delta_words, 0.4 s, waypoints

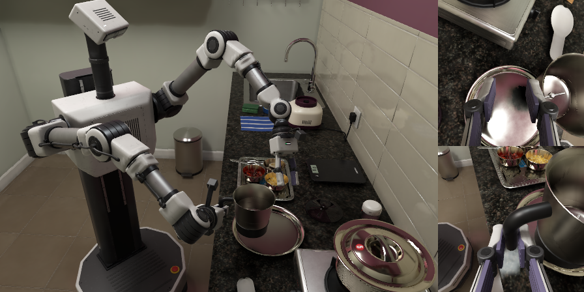R 9 663 751, 33 49 81, 94 -5 -35, 14. L 210 582 788, 8 75 -66, -94 -16 -29, 37. Camera 801, 0 50 86, 100 0 0

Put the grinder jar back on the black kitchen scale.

R up 1 tipright 1 close 14 L left 44 up 18 near 21 tipleft 2 close 1
